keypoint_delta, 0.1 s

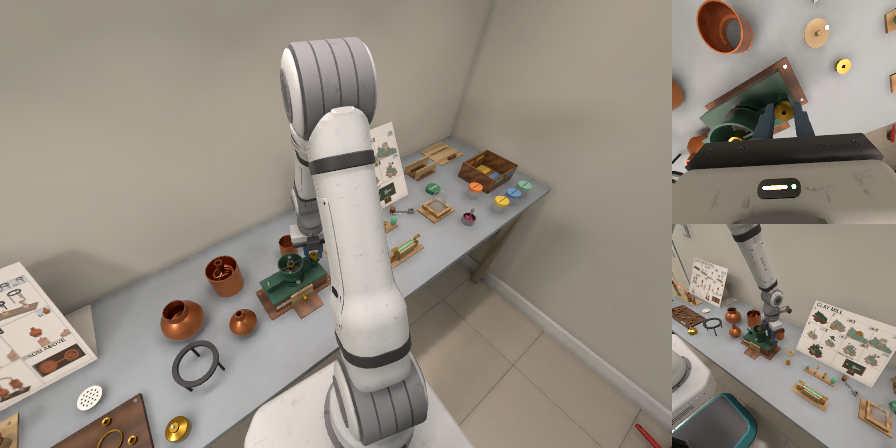R -66 678 515, 0 100 1, 98 -1 21, 26. Base. Camera 790, 0 73 69, 100 0 0

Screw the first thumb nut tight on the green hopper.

R500499498509500521490501480 B500500500
